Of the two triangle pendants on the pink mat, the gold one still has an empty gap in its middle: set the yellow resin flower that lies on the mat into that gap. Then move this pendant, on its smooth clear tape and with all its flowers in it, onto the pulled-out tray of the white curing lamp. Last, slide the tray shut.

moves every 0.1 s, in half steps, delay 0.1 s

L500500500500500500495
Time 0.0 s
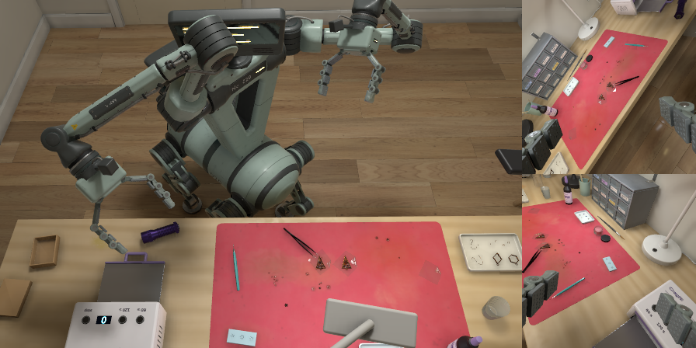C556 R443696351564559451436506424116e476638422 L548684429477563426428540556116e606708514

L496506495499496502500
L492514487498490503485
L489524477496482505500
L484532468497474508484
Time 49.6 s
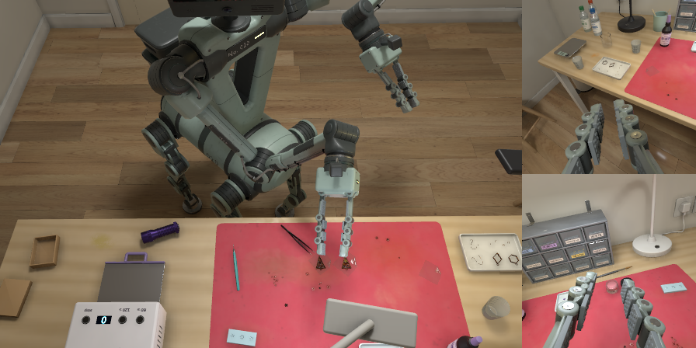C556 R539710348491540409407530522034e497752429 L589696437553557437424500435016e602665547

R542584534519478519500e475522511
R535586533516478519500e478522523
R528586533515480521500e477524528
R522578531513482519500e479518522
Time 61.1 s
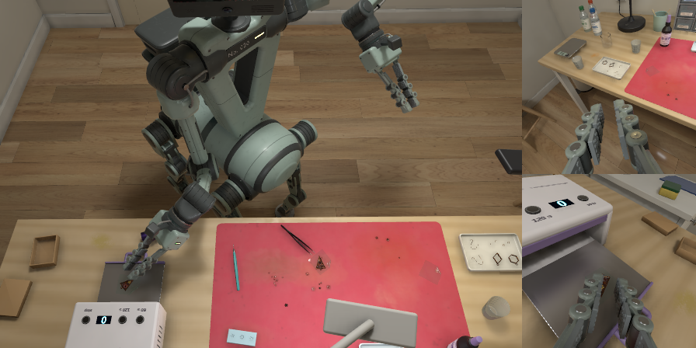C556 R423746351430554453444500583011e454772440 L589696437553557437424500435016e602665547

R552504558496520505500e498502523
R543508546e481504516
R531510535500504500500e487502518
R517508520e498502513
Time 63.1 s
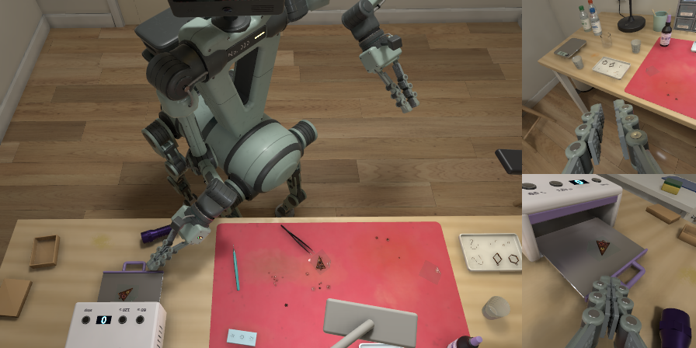C556 R433752355432552448439500579000e452773450 L590696437553557437424500435016e602665547

R497500473501480498500
R497498473500480497500
R497498473500482500500
R497500473500482500500
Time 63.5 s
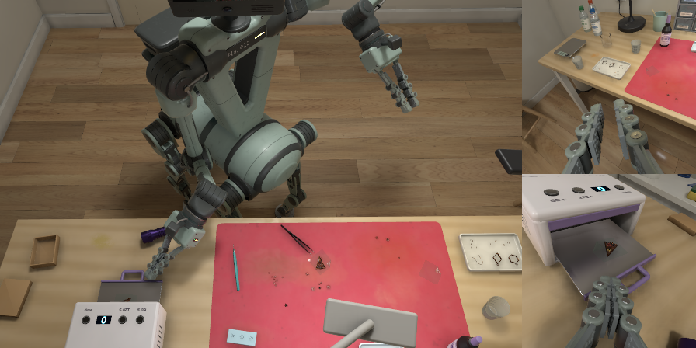C556 R432752349441552439428500569000e448773449 L589696437553557437424500435016e602665547

R497500473501480498500
R497500473501480498500
R497500473500482500500
R497500473500482500500
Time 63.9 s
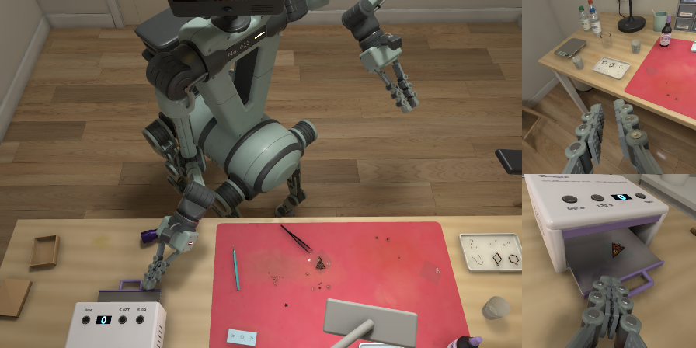C556 R432752343451553431419500558000e443773448 L589696437553557437424500435016e602665547

R497500473501480498500
R497500473501482498500e465498487
R499500477500484500500e470498490
R499500482500488500500e480498493
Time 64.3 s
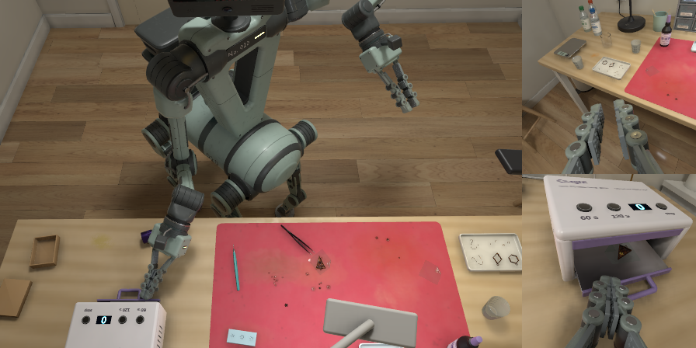C556 R431752337461554426412500547000e437773446 L589696437553557437424500435016e602665547

R498500486500492500500
R499500484500494500500
R499500484500496500500
R499500487500498500500
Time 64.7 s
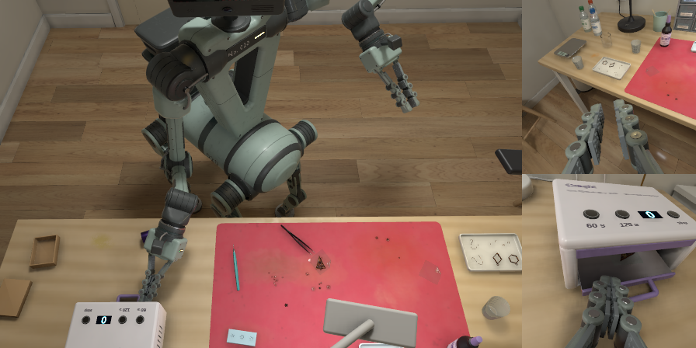C556 R431752333466554423409500541000e433772444 L589696437553557437424500435016e602665547

R500500493500498500500
hold
hold
R506492512499506502500
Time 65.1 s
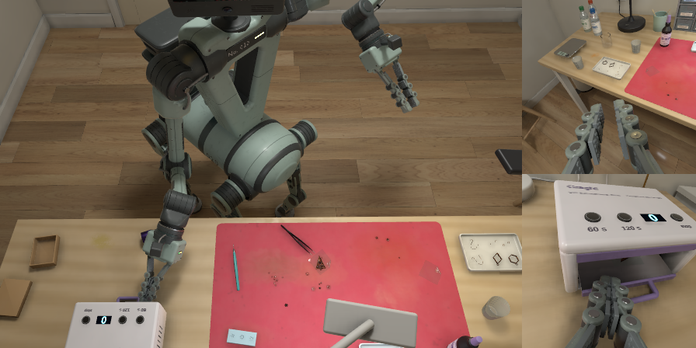C556 R431751332466554423408500540000e433772442 L589696437553557437424500435016e602665547

R513482527497512500510
R515476533497518500500
R516476529499522502530
R517472527498528503500
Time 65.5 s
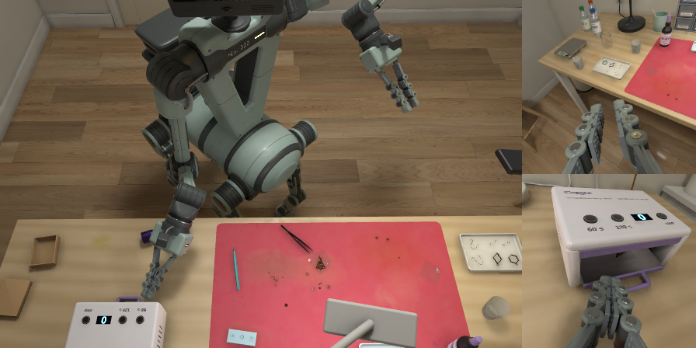C556 R434747338457553427414500551000e441773442 L589696437553557437424500435016e602665547

R520468530498534503540
R522464531499536502540e575492468
R520464530499534502538e588488475
R517472525499528502500e578488485
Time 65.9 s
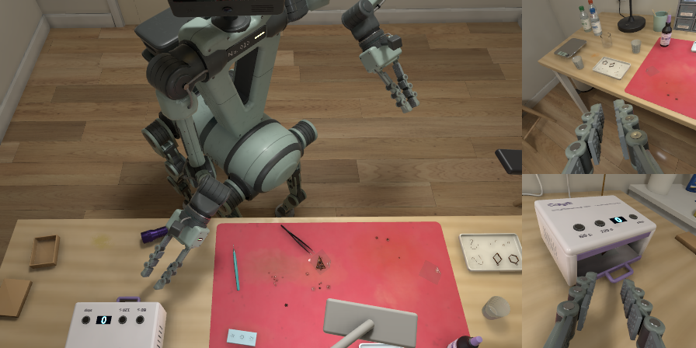C556 R438739345439551439430500571048e456771436 L589696437553557437424500435016e602665547

R514480518499520502500e559488491
R508488509499510502500
R500496503500504500500
hold
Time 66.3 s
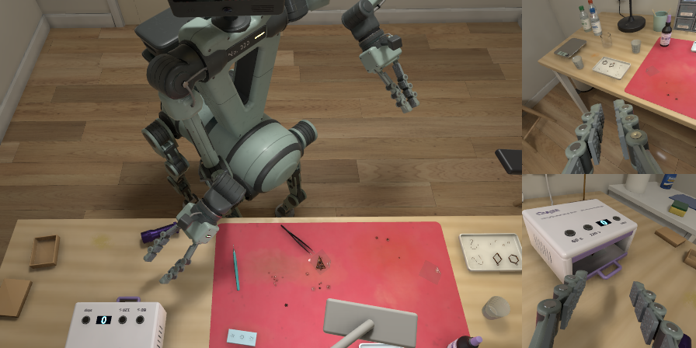C556 R440736347433550445437500577058e464769435 L589696437553557437424500435016e602665547

hold
hold
hold
hold
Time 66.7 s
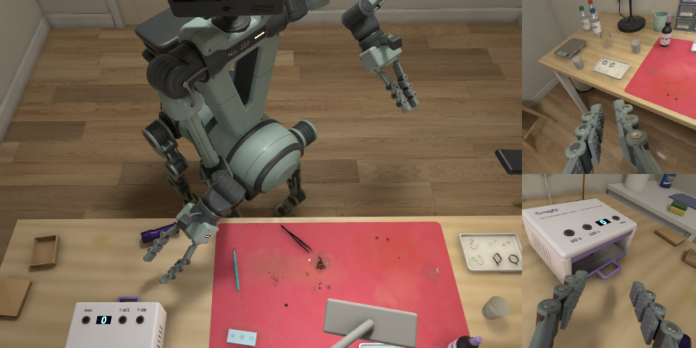C556 R440736347433550445437500577058e464769435 L589696437553557437424500435016e602665547

hold
hold
hold
hold
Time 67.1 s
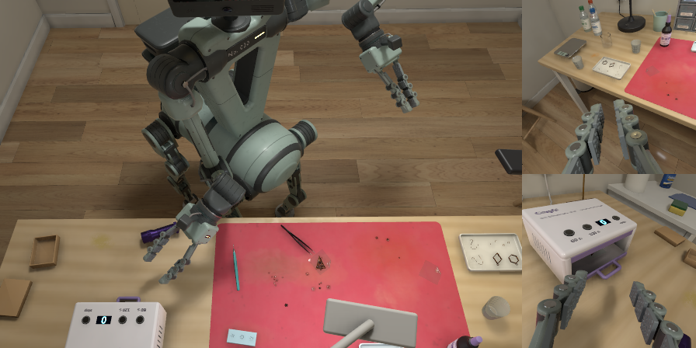C556 R440736347433550445437500577058e464769435 L590696437553557437424500435016e602665547

done
